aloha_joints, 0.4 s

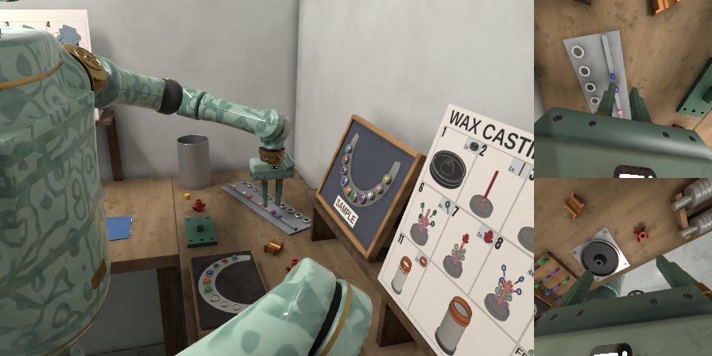R joints 61 59 -58 103 112 -116 81, 456 -341 962, 0 0 -100, -8 -100 0, 110. L joints 51 66 -58 89 103 -95 -29, 447 445 882, 0 -3 -100, -97 -23 1, 25. Torso joints 366. Base. Camera 417 -594 1394, 2 92 -39, 100 -1 1
[0.883, 1.151, -1.013, 1.546, 1.804, -1.655, -0.513, 0.23, 1.059, 1.035, -1.013, 1.800, 1.961, -2.029, 1.420, 1.00, 0.366, 0.000, 0.000, 0.000]

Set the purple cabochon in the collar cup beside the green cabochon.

[0.863, 1.111, -1.009, 1.430, 1.757, -1.614, -0.606, 0.23, 1.059, 1.035, -1.014, 1.800, 1.961, -2.029, 1.420, 1.00, 0.366, 0.000, 0.000, 0.000]
